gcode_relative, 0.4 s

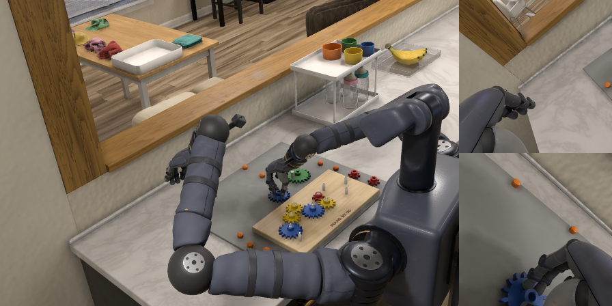R 573 -249 34, 0 0 -100, 99 -13 0, 13, tips 15 31 124, 24 58 125, 6 59 126, -10 40 63, -21 39 57. L 540 159 320, 0 0 -100, -99 13 0, 96, tips 15 12 123, 21 -106 124, 4 -106 125, -13 -107 122, -28 -104 102. Base. Camera -274 998 1109, 55 -66 -52, -80 -59 -10

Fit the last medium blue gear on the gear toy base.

T1 G91 G1 X-14.4 Y-13.5 Z28.3 A0.0 B0.0 C-2.5 S0.4
T1 M100 (thumb) 0.2 1.0 0.0
T1 M100 (middle) -0.5 -1.4 -0.4
T1 M100 (ring) 0.1 -0.1 -2.9
T1 M100 (little) -0.4 0.1 -2.0
